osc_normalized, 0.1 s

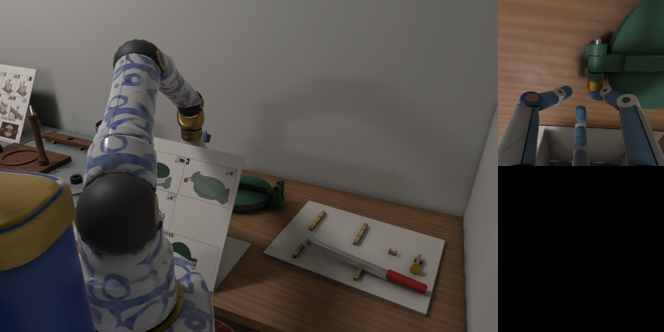R 643 59 52, 0 -1 -100, -69 -73 1, 31, tips 0 -24 146, 17 15 146, -21 12 147. Base. Camera -388 -242 640, 89 12 -44, 14 -99 1

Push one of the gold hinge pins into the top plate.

[-0.008, 0.000, 0.004, 0.000, 0.000, 0.000, 0.50, 0.000, -0.006, 0.006, 0.006, 0.000, 0.000, -0.006, 0.007, 0.000, 0.000, 0.000, 0.000]
